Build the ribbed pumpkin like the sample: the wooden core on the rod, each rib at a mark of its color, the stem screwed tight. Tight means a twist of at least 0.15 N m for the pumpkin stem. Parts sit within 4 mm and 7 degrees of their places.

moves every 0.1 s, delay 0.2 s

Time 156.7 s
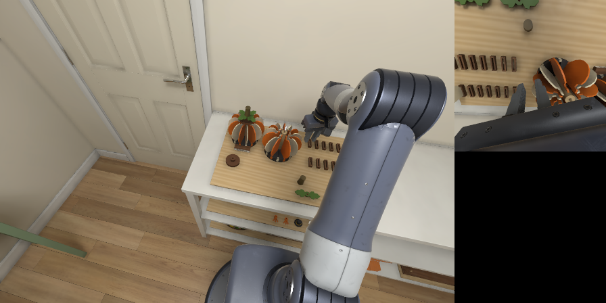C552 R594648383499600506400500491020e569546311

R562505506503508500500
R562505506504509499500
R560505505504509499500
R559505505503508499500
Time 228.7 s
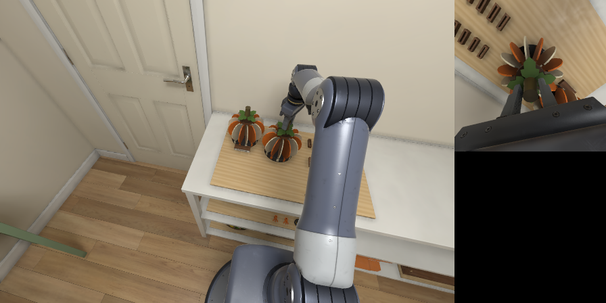C552 R567644399500600500447500415033e557553321

R501499499500446499500
R500499498500447499500
R500499498500445499500
R500499499500446500500
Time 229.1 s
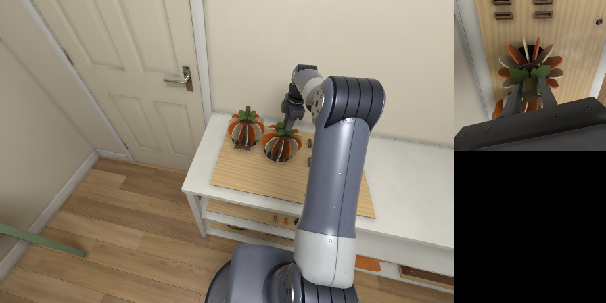C552 R567644399500600500536500407033e557553321

R500499499500446500500
R500499499500450500487
R500499499500470500500
hold
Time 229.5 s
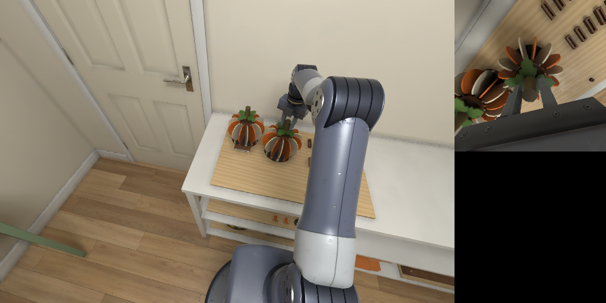C552 R567644399500600499589500455024e557554321

R501499498501501500500
R501499498501503500500
R501499498500503500495
R501500498500507500500
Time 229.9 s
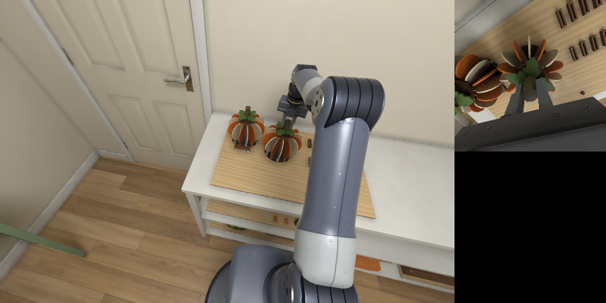C552 R567644399500600500590500456024e557553321

R501500498500524500500
R501500498500543500500
R501500498500553501500
R501500498500555501500
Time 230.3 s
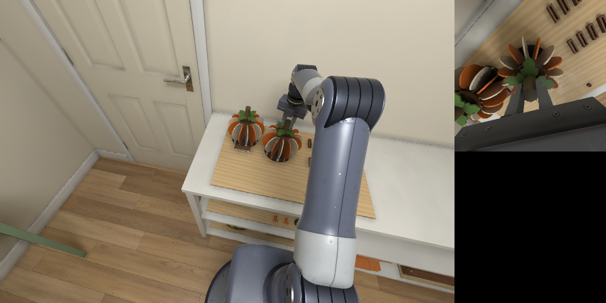C552 R567644399500600500570500429024e557553321

R501500498500555501500
R501500498500556501500
R501500498500556501500
R501500498500555501500
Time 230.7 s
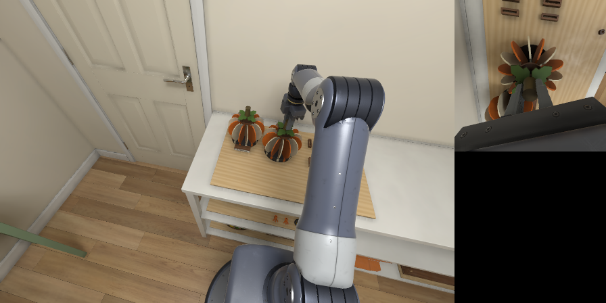C552 R567644399500600500497500400024e557553321

R501500498500555501500
R501500498500555501500
R501500498500555500500
R501500498500555500500
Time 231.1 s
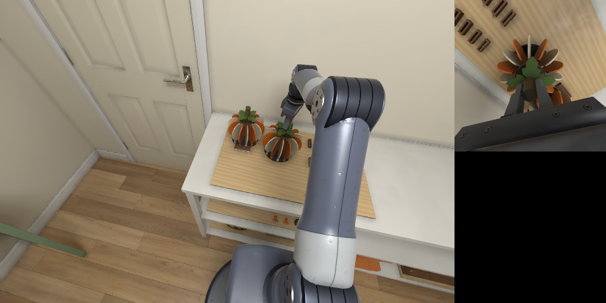C552 R567644399500600500426500433024e557553321

R501500498500556501500
R501500498500555501500
R501500498500555501500
R501500498500555501500
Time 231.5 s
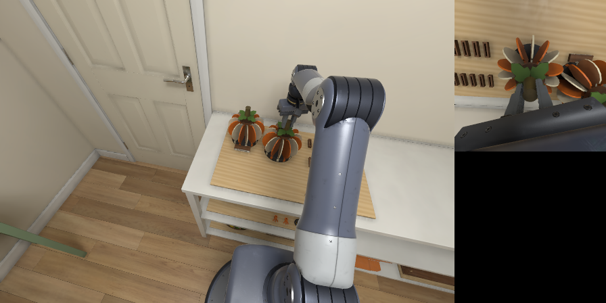C552 R567644399500600501400500507024e557553321

R501500498500554501500
R501500498500555501500
R501500498500555501500
R501499498500556501500
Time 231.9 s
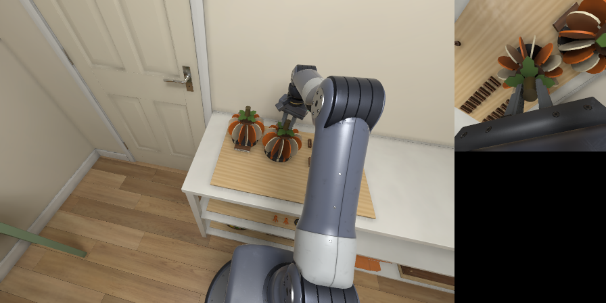C552 R567644399501600500435500576024e557553321

R501500498500555501500
R501500498500555501500
R501500498500555501500
R501500498500556501500
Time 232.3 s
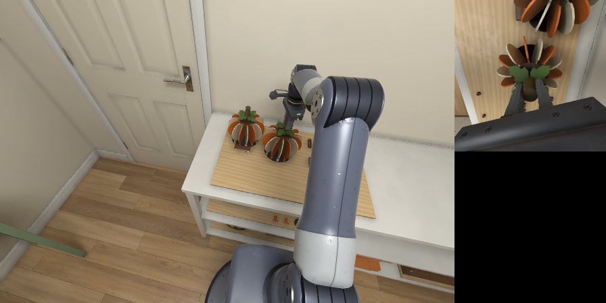C552 R567644399500600500510500599024e557554321

R501500498500554500500
R501500498500556500500
R501500498500556500500
R501500498500552500500
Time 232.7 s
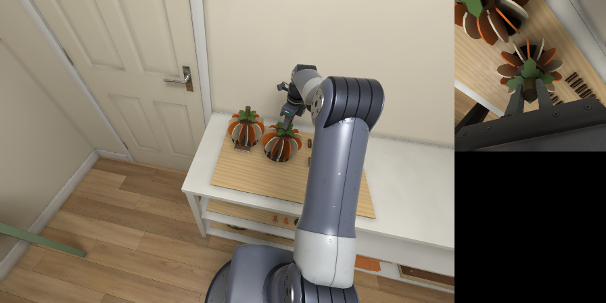C552 R567644399500600500585500553024e557554321

R501500498500533500500
R501499498500513500500
hold
hold
